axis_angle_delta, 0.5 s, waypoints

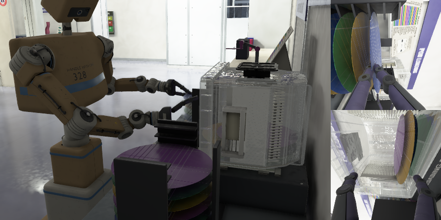R 588 -11 1044, 96 28 5, 5 1 -100, 126, tips 0 -75 146, 0 74 147. L 451 420 1050, 98 -21 2, -2 1 100, 0, tips 0 -23 143, 0 -33 158. Base. Camera 885 -1255 1455, -31 91 -29, 95 32 -2

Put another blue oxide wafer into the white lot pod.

right position: 7.1 0.0 1.5; rotation: -0.10 -0.01 1.00 0.7; gripper: 12.6; thumb: 0.0 0.0 0.0; index: 0.0 0.0 0.0
left position: -12.9 2.6 1.2; rotation: -0.03 -0.12 -0.99 18.2; thumb: 0.0 -3.7 -4.0; index: 0.0 6.3 -2.1
base: 0.0 0.0 0.0
